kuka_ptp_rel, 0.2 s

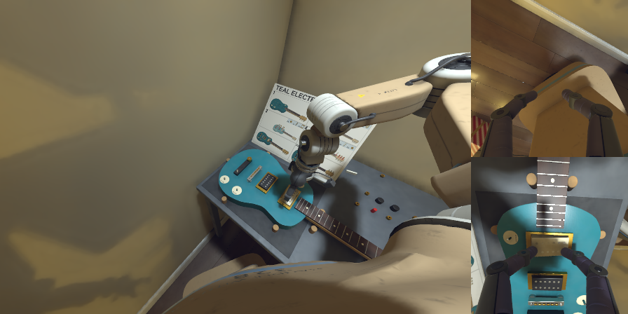R joints 101 51 -114 130 -73 -5 47, 283 -308 845, -2 1 -100, -50 86 2, 38, tips 0 -28 146, 0 26 146. L joints 17 28 -121 53 1 -22 -96, 50 331 430, 0 0 -100, 84 -54 0, 40, tips 0 28 146, 0 -28 147. Torso joints 476. Base. Head -20 49. Camera 95 -27 1343, 62 -23 -75, -34 -94 0

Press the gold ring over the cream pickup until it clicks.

R: PTP_REL {A1 -0.51, A2 0.10, A3 -0.16, A4 -0.26, A5 0.25, A6 -0.52, A7 -0.39}
R: GRIP(28.4)
R: SET_thumb({thumb_x 0.0, thumb_y 2.2, thumb_z 0.2})
R: SET_index({index_x 0.0, index_y -1.4, index_z 0.2})
L: GRIP(40.0)
